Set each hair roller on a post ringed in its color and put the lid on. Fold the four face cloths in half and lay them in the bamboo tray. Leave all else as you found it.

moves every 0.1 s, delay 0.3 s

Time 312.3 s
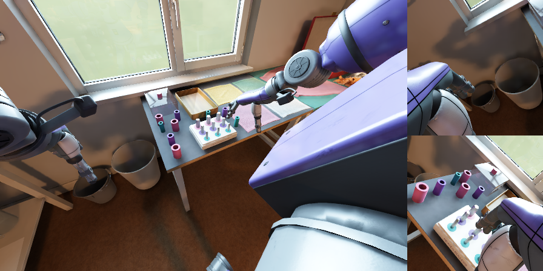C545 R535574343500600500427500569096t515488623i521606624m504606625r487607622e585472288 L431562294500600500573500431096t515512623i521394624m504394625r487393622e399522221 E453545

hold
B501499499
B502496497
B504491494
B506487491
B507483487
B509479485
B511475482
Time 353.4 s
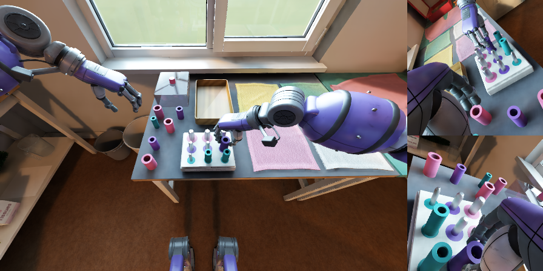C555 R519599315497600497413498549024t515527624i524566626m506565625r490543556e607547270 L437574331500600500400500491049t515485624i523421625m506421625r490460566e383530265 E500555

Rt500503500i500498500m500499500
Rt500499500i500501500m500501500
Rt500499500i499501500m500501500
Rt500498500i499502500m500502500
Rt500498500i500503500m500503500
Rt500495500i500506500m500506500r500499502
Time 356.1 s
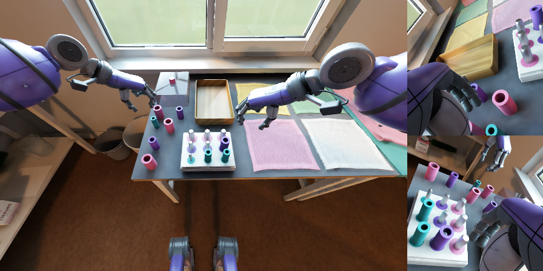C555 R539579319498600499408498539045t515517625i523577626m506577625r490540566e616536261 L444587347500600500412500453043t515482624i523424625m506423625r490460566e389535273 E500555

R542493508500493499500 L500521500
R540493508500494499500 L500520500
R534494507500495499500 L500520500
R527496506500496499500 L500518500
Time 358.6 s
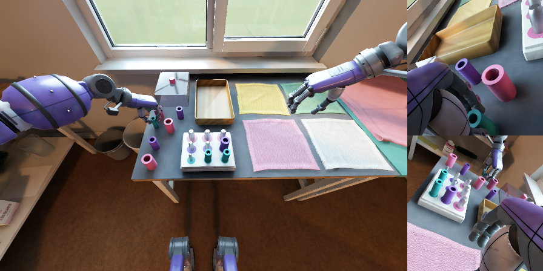C555 R577572327500600500402500521045t515517625i523577626m506577625r490540566e619532255 L446609350500600500416500446019t515473625i524438626m506439626r490460566e393544275 E500555

Lt501491498i499506499m500505498r500500497
Lr500500497
Li499506498r500500497
Lt501491498r500500497
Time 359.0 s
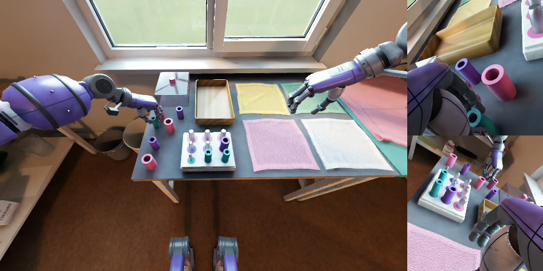C555 R577572327500600500402500521045t515517625i523577626m506577625r490540566e619532255 L446609350500600500416500446017t515471624i524438626m506439626r490460564e393544275 E500555

Lt501490497r500499497
L500496500
L500490500r500499498
L500482500m500505498r500499498
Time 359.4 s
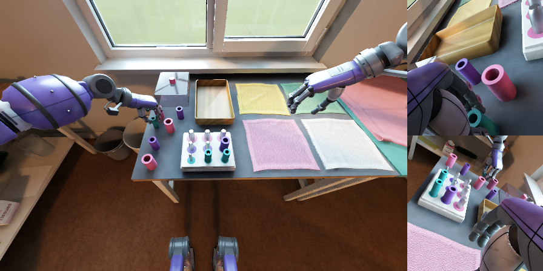C555 R577572327500600500402500521045t515517625i523577626m506577625r490540566e619532255 L446609350500600500416500446017t515471624i524439626m506440625r490460560e393544275 E500555

L500474500t502489498
L500467500r500499499e495484499
L501461499t502489497i498506498e495480500
L507461493500499500500e494483497
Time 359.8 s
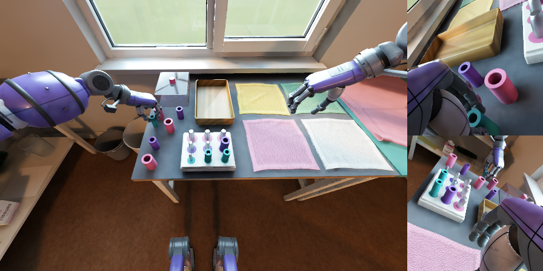C555 R577572327500600500402500521045t515517625i523577626m506577625r490540566e619532255 L446605350500600500416500446016t515471624i524439625m506440625r490458557e392542275 E500555

L515467484t502488497
L522480476500498500500i499507498m499506498
L528494470499497500500
L531500467499497500500
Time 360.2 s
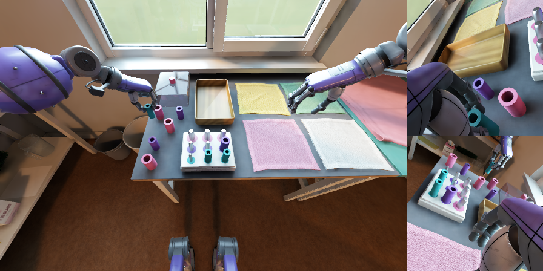C555 R577572327500600500402500521045t515517625i523577626m506577625r490540566e619532255 L446591350500600500416500445016t515471624i524439625m507440625r490457556e389535274 E500555

L531502467
L531502467500498499500
L531502467500497499500
L531502466499497500500e503499505
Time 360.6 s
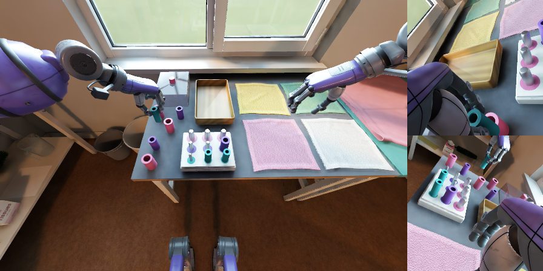C555 R577572327500600500402500521045t515517625i523577626m506577625r490540566e619532255 L458584336499600500419499442016t516471624i524439626m506440626r490457556e387532270 E500555

L531502467499498500500
L531501468500498499500
L529502469499498499500
L524501474499498500500
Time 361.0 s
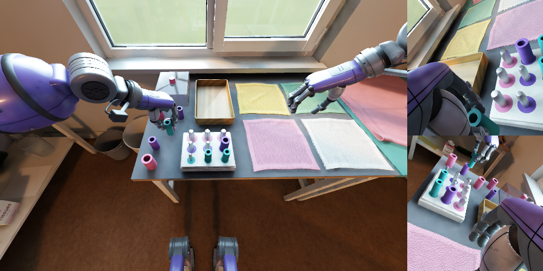C555 R577572327500600500402500521045t515517625i523577626m506577625r490540566e619532255 L472585322500600500421500439016t516471624i524439626m506440625r490457556e387533271 E500555

L520501478500498500500
L514501485t500488497
L509501490
hold
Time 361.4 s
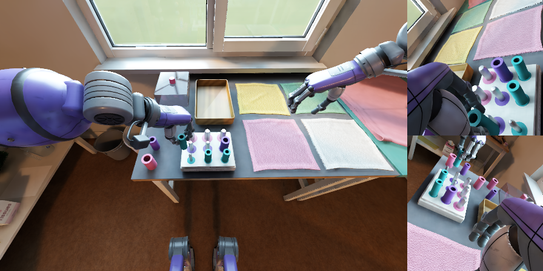C555 R577572327500600500402500521045t515517625i523577626m506577625r490540566e619532255 L484585308500600500423500436016t516471624i524439626m506440625r490457556e392536276 E500555

L501500499
hold
L500500500500499500500
hold
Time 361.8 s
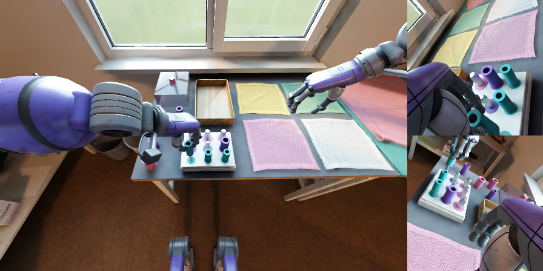C555 R577572327500600500402500521045t515517625i523577626m506577625r490540566e619532255 L488586304500600500424500436016t515471624i524439626m506440626r490457556e394537279 E500555

hold
L500502499500500501500
L500505499
L501507500
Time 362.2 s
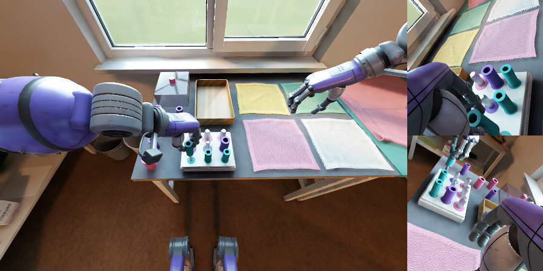C555 R577572327500600500402500521045t515517625i523577626m506577625r490540566e619532255 L488586304500600500424500435016t515471624i524439626m506440626r490457556e394537279 E500555

L500508500
L500508500
L500508500
L500511500
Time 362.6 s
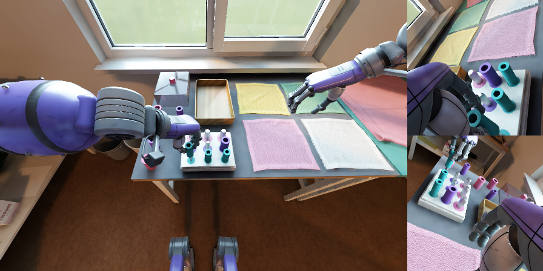C555 R577572327500600500402500521045t515517625i523577626m506577625r490540566e619532255 L488587304499600500424500435016t515471624i524439626m506440626r490457556e395538279 E500555

L500514500
L500515500e501503500
L500514500e501503500
L500512500e501505499
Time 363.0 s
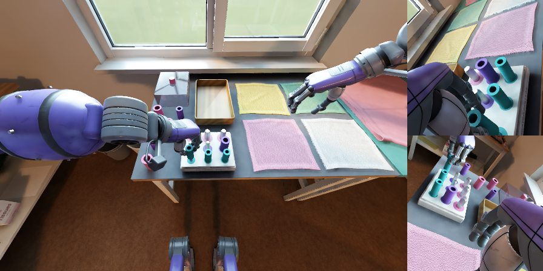C555 R577572327500600500402500521045t515517625i523577626m506577625r490540566e619532255 L488592304499600500424500435016t515471624i524439626m506440626r490457556e395541278 E500555

L500510500e501506498
L500506500e500503499
Le500503499
hold
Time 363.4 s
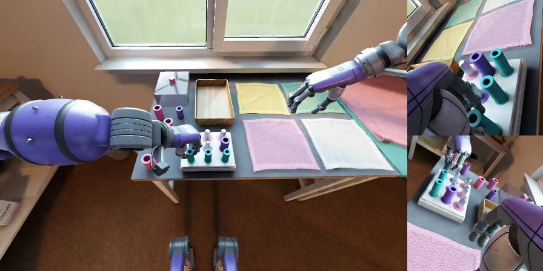C555 R577572327500600500402500521045t515517625i523577626m506577625r490540566e619532255 L488598304499600500424500435016t515471624i524439626m506440626r490457556e395543278 E500555

hold
Lt502491498i499505499m500504498
Lt501497499i500502499m500501499
Lt500501500i500499500m500499500
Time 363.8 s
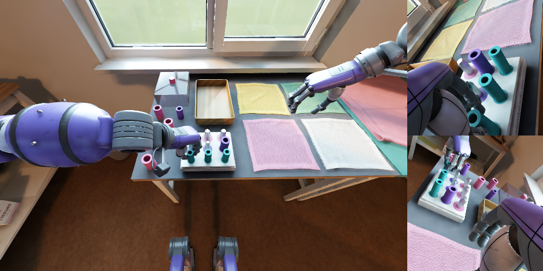C555 R577572327500600500402500521045t515517625i523577626m506577625r490540566e619532255 L488599304499600500424500435016t515471624i524439626m506440626r490457556e395544278 E500555

Lt500501500i500499500m500499500
Lt500502500i500498500m500498500
Lt500502500i500498500m500498500
Lt500505500i500493500m500493500r500501502
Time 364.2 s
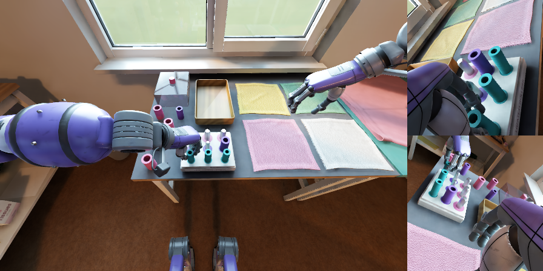C555 R577572327500600500402500521045t515517625i523577626m506577625r490540566e619532255 L488599304499600500424500435018t515472624i524439626m506439626r490457556e395544278 E500555

Lt500508500i500490500m500489500r500501505
Lt500505500r500502506
Lr500501506
Lr500501505
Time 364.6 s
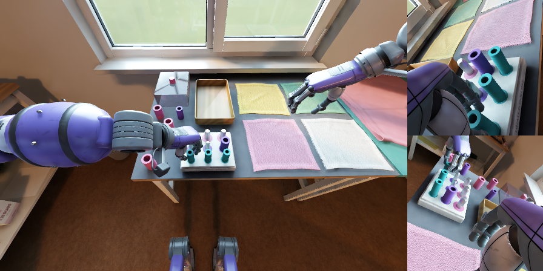C555 R577572327500600500402500521045t515517625i523577626m506577625r490540566e619532255 L488599304499600500424500435028t515476625i524433626m506434626r490458557e395544278 E500555

Lm501500500
hold
hold
L500496500t500504500i500495500m500495500
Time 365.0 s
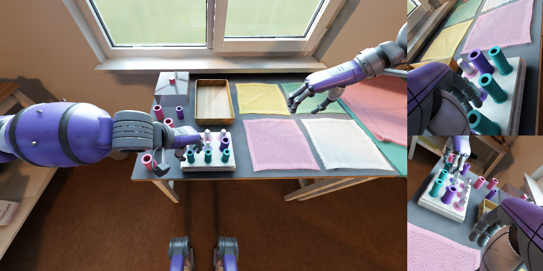C555 R577572327500600500402500521045t515517625i523577626m506577625r490540566e619532255 L488599304499600500424500435038t515480625i524427626m506426626r490460564e395544278 E500555

L500490500t500506500i500493500m500494500
L500482500
L498476501
L488475506499501501500
L477477512499502500500
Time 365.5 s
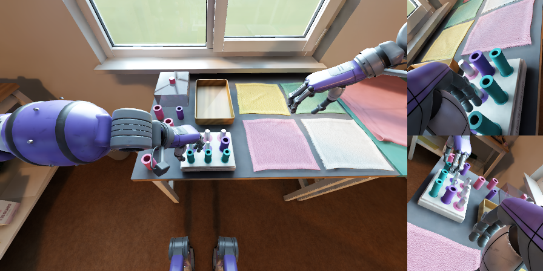C555 R577572327500600500402500521045t515517625i523577626m506577625r490540566e619532255 L488597303500600500424500435046t515483625i524423626m507423626r490460566e395543278 E500555

R500500500 L467486517500503500500
L461495519500503500500
L459500520500503500500e480488472
L459500521500503500500
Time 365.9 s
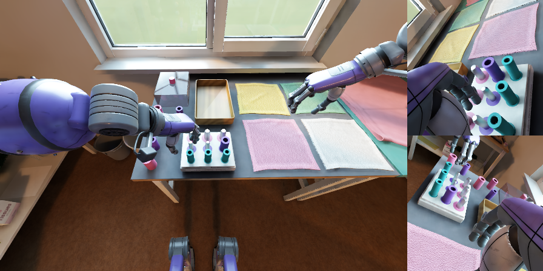C555 R577572327500600500402500521045t515517625i523577626m506577625r490540566e619532255 L483587306499600499423499436050t515486625i524420626m507421626r490460566e391536275 E500555

L459500521500503500500
L460502520500502500500
L467511517500502500500
L476520512500502500500
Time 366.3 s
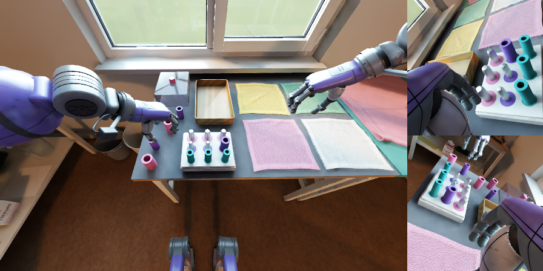C555 R577572327500600500402500521045t515517625i523577626m506577625r490540566e619532255 L468585314499600500421499439050t515486625i524420626m507421626r490460566e382531263 E500555

L486524506
L495524502
L499524500
L500525500
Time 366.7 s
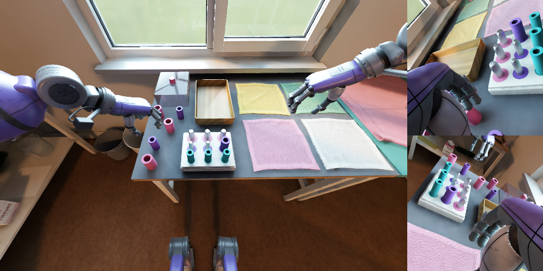C555 R577572327500600500402500521045t515517625i523577626m506577625r490540566e619532255 L451590322500600499418500442051t515486625i524420626m507421626r490460566e380532258 E500555

L501524500
L501522499e502505503
L500517500e502501504
L500512500e501502502
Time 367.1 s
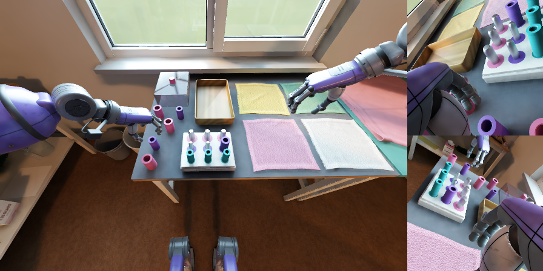C555 R577572327500600500402500521045t515517625i523577626m506577625r490540566e619532255 L450599323500600499418499442051t515486625i524420626m507421626r490460566e380535258 E500555

L500506500
hold
hold
hold
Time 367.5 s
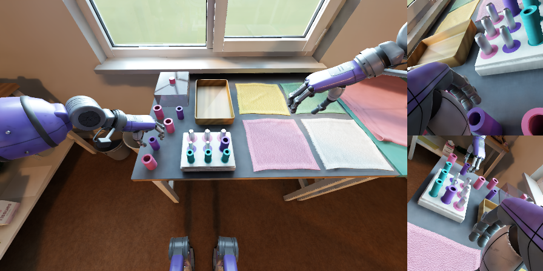C555 R577572327500600500402500521045t515517625i523577626m506577625r490540566e619532255 L450608323500600499418499442051t515486625i524420626m507421626r490460566e381537260 E500555

Lt500493500i500505500m500506500
hold
Lt500494500i500506500m500506500
Lt500495500i500506500m500506500
Lt500496500i500506500m500506500
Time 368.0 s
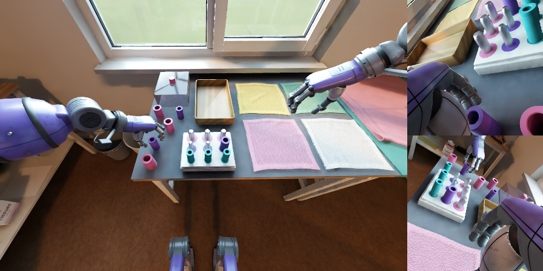C555 R577572327500600500402500521045t515517625i523577626m506577625r490540566e619532255 L450609323500600500418499442044t515482625i524423626m507424626r490460566e381537260 E500555

Lt500496500i500506500m500506500
Lt500495500i500506500m500506500
Lt500495500i500506500m500506500
Lt500500499i500507500m500501500
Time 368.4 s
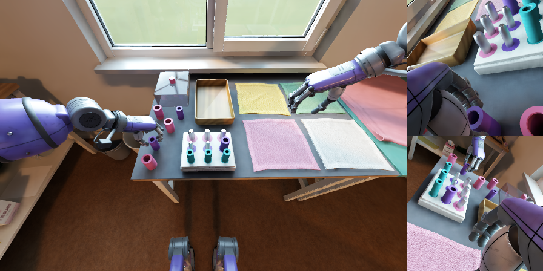C555 R577572327500600500402500521045t515517625i523577626m506577625r490540566e619532255 L450609323500600500418499442032t515477625i524429626m507431626r490460566e381537260 E500555

Lt500496499i499502499m500503499
Lt501490498i499503499m499504498r500500499
Lt501488498r500500497
Li499504499m500504498
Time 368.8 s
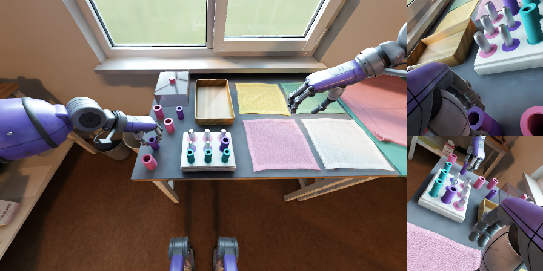C555 R577572327500600500402500521045t515517625i523577626m506577625r490540566e619532255 L450609323500600500418499442026t515476625i524436626m507435626r490460566e381537260 E500555

Lt501491498r500500497
Lr500500497
hold
Lr500500497
